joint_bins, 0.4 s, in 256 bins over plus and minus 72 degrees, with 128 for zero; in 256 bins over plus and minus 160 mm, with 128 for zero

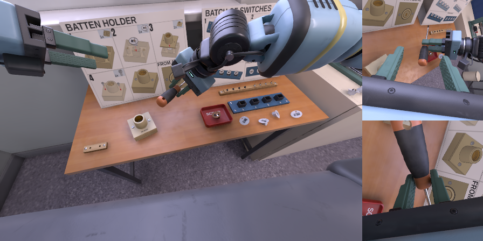R joints 136 36 -96 113 -95 54 -56, 532 -32 139, 30 48 -83, 60 58 55, 26. L joints 130 64 -71 127 -83 51 52, 494 140 281, 45 -70 -56, -43 -71 56, 62. Torso joints 269. Camera 224 -9 426, 54 -7 -84, -13 -99 0

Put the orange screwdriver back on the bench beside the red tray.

131 120 120 121 142 150 77 1 127 128 128 128 128 127 128 143 130
